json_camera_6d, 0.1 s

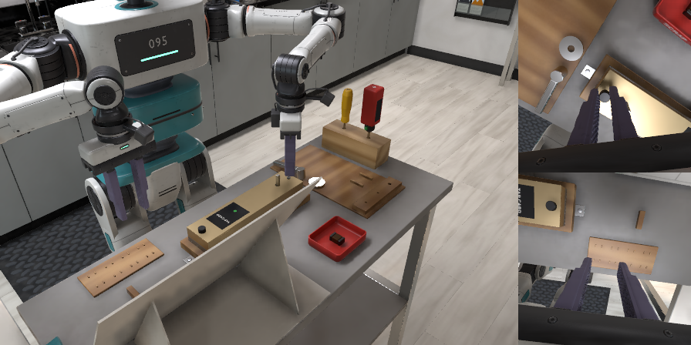R -256 71 892, 2 83 56, -71 41 -58, 40. L 77 -11 1105, 3 83 55, -6 55 -83, 16. Base. Camera 696, -2 -83 -55
{"right": {"position": [-0.256, 0.071, 0.892], "rotation": [0.707, 0.381, -0.595, -0.706, 0.405, -0.580], "gripper": 0.040}, "left": {"position": [0.077, -0.011, 1.105], "rotation": [0.998, 0.008, -0.061, -0.055, 0.552, -0.832], "gripper": 0.016}, "base": [0.000, 0.000, 0.000]}

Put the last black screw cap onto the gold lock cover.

{"right": {"position": [-0.256, 0.070, 0.892], "rotation": [0.707, 0.380, -0.596, -0.707, 0.405, -0.580], "gripper": 0.040}, "left": {"position": [0.075, -0.003, 1.109], "rotation": [0.998, 0.010, -0.059, -0.055, 0.551, -0.833], "gripper": 0.000}, "base": [0.000, 0.000, 0.000]}
